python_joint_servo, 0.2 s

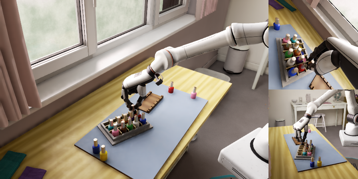R joints -34 16 105 11 27 -33, 561 390 86, 0 0 -100, 71 71 0, 4, tips 21 50 176, 34 76 178, 8 75 178, -14 61 79, -31 59 72. Torso joints 345. Camera -210 923 782, 69 -48 -54, -55 -83 3
arm.servo_j([-0.585, 0.274, 1.837, 0.191, 0.478, -0.568])
arm.gripper.move(0.004)
arm.move_thumb(0.021, 0.050, 0.176)
arm.move_index(0.034, 0.076, 0.178)
arm.move_middle(0.008, 0.075, 0.178)
arm.move_ring(-0.014, 0.061, 0.079)
arm.move_little(-0.031, 0.059, 0.072)
torso.move(0.345)

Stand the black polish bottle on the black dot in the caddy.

arm.servo_j([-0.589, 0.274, 1.837, 0.173, 0.476, -0.540])
arm.gripper.move(0.000)
arm.move_thumb(0.023, 0.059, 0.173)
arm.move_index(0.032, 0.068, 0.176)
arm.move_middle(0.008, 0.073, 0.177)
arm.move_little(-0.030, 0.059, 0.072)
